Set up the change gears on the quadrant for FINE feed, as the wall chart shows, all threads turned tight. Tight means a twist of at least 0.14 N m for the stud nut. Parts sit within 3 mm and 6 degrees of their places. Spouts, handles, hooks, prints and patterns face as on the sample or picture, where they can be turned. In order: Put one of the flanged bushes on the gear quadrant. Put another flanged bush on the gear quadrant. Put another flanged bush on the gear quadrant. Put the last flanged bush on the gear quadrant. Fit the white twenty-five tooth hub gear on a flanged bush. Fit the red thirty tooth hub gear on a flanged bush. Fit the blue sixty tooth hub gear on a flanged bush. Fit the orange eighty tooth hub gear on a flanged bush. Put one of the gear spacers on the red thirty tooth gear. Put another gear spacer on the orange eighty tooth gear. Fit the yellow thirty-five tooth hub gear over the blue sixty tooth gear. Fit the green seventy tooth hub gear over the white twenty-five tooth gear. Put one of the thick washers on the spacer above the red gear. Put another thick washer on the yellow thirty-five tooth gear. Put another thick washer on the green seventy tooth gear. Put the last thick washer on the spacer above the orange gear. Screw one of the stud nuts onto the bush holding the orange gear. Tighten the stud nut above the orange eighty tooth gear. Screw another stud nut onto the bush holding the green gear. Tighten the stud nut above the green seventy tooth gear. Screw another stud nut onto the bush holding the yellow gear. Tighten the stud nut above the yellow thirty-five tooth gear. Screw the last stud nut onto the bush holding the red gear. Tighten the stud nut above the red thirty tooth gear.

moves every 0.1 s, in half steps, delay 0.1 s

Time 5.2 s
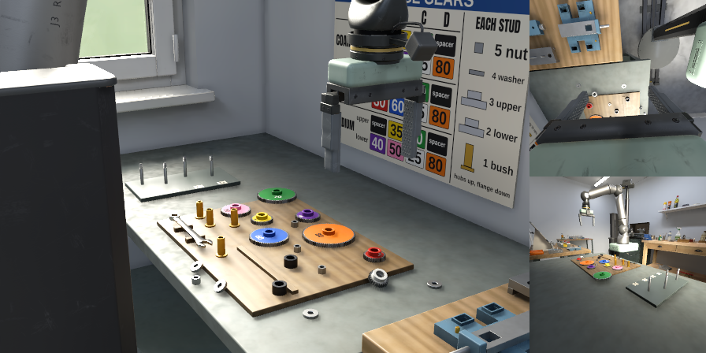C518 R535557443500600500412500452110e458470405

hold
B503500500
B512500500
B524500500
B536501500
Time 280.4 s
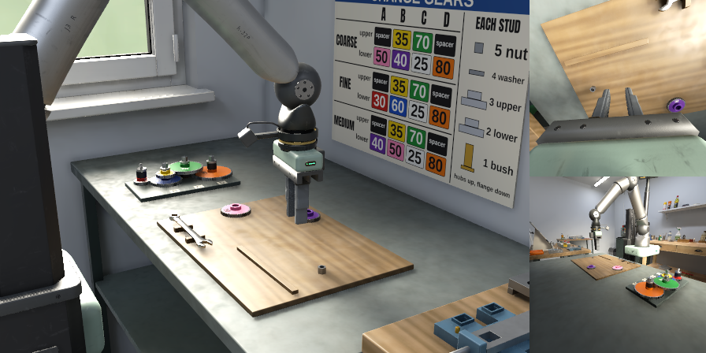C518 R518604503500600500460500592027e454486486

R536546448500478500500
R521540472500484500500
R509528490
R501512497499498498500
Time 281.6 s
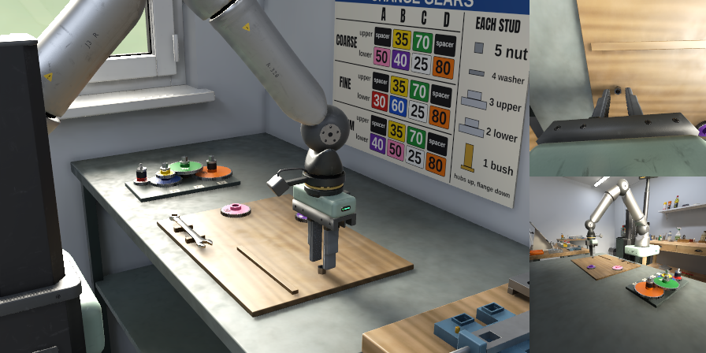C518 R525618493500600500446500584027e464493484

R500510500
hold
hold
R501500502500500500473
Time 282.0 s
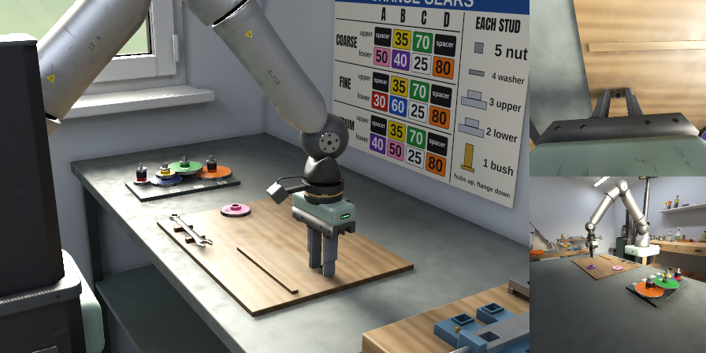C518 R525620493500600500446500584027e465494484

hold
R500500500
hold
R500498500
R500484500
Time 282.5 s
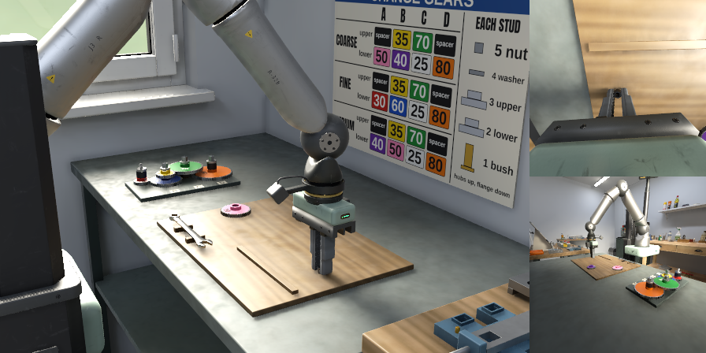C518 R525620494500600500446500584012e465494484

R497464503500498500500
R486442517500492500500
R473432533500484500500
R455440552500476500500
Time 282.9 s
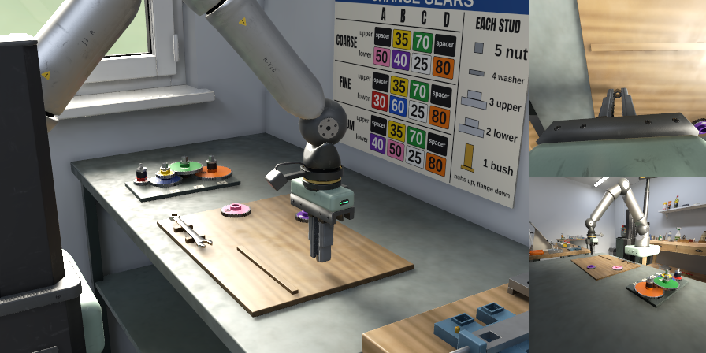C518 R523611496500600500442500581012e457488484

R440456569499468503500
R434474580498464501500
R431488584500464500500
R429496583501462502500
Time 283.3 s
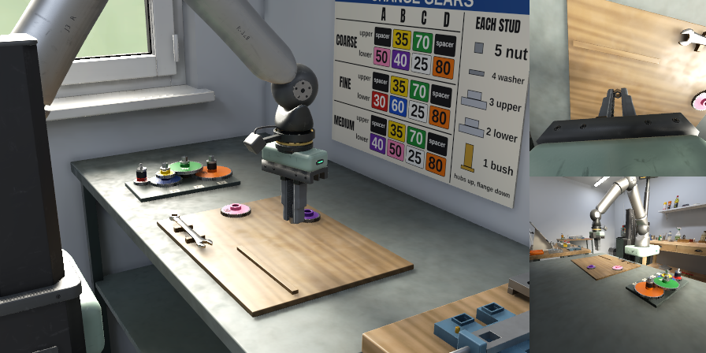C518 R510602512500600499424501565012e447482487

R431500582501462502500
R431500584500462500500
R430500584500462500500
R429500583500462500500e482498519
